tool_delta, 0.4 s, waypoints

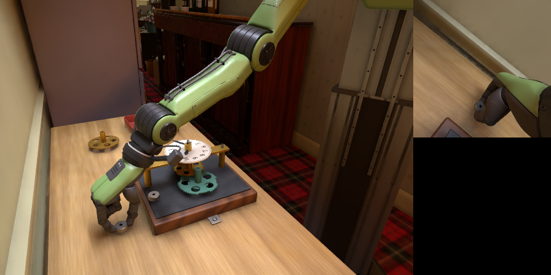R -174 412 428, 1 100 0, -85 1 -53, 10, tips 16 28 124, 15 62 125, 7 45 62, -10 43 55. Base. Camera 430, 0 44 90, 100 -1 0

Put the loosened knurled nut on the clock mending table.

R500500502499500500490t501513496i502486495m500500500r500500500 B500500500
